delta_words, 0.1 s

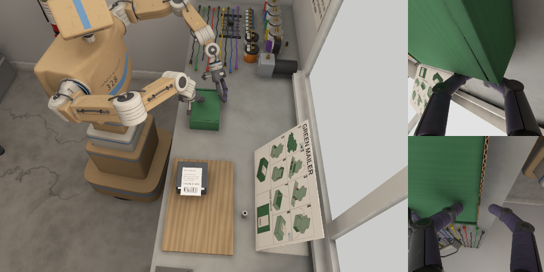R -37 1025 854, 9 88 46, -100 6 8, 40, tips 0 -28 145, 0 28 147. L 115 1052 887, 28 73 -62, 43 49 76, 0, tips 0 8 145, 0 -6 146. Base. Camera 1101, 1 84 54, 100 -2 0

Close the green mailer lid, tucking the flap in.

R down 2 tipaway 0 open 6t500496501i500502500 L right 0 open 1t500498499i500504499 B500500500
